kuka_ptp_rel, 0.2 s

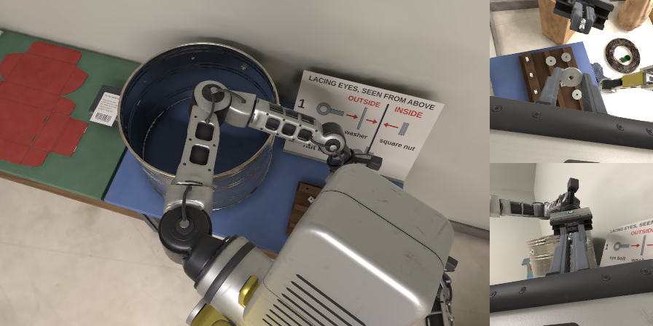R joints 20 34 -45 76 -9 72 -125, 415 -88 216, 10 86 50, 99 -12 1, 6. L joints 84 38 -100 100 -64 42 -47, 420 -1 206, -7 -70 -71, -100 7 3, 31. Torso joints 479. Base. Camera -7 46 1117, 32 25 -91, 64 -77 1

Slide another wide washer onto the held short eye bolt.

R: GRIP(0.1)
L: PTP_REL {A1 -4.50, A2 2.12, A3 7.73, A4 -0.59, A5 7.87, A6 0.89, A7 -9.70}
L: GRIP(20.9)
